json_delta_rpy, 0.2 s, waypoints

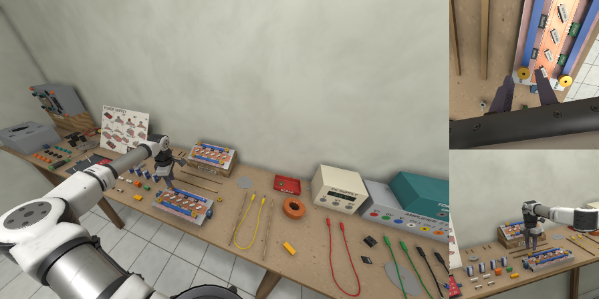R 791 102 92, 0 0 -100, -98 20 0, 34. Base. Camera 254 -22 637, 78 -21 -59, -25 -97 0

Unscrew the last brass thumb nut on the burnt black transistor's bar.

{"arm": {"position": {"x": 3.6, "y": 5.5, "z": -5.4}, "rotation": {"roll": 0.1, "pitch": -0.1, "yaw": -2.5}}, "base": {"forward": 0.0, "left": 0.1, "turn_left": 0.0}}
